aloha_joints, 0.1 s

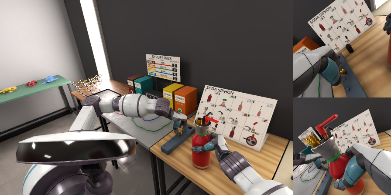R joints 114 58 -77 127 56 -35 104, 687 -3 989, -1 86 -50, 100 1 0, 85, tips 22 5 153, 30 109 154, 6 111 154. L joints 134 56 -93 115 64 -70 60, 763 191 916, 0 0 -100, -100 8 0, 14, tips 21 -34 153, 23 -83 155, 9 -55 93. Torso joints 283. Base. Camera 117 -340 1577, 55 72 -43, 76 -65 -11
[2.334, 0.971, -1.628, 2.015, 1.111, -1.229, 1.055, 0.12, 0.021, -0.034, 0.153, 0.023, -0.083, 0.155, 0.009, -0.055, 0.093, 1.983, 1.017, -1.338, 2.220, 0.970, -0.606, 1.821, 0.72, 0.022, 0.005, 0.153, 0.030, 0.109, 0.154, 0.006, 0.111, 0.154, 0.283, 0.000, 0.000, 0.000]

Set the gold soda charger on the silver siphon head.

[2.334, 0.971, -1.628, 2.015, 1.111, -1.228, 1.055, 0.11, 0.022, -0.036, 0.153, 0.023, -0.080, 0.155, 0.008, -0.055, 0.092, 1.982, 1.017, -1.337, 2.220, 0.969, -0.606, 1.823, 0.59, 0.023, 0.036, 0.151, 0.029, 0.090, 0.154, 0.007, 0.099, 0.154, 0.283, 0.000, 0.000, 0.000]
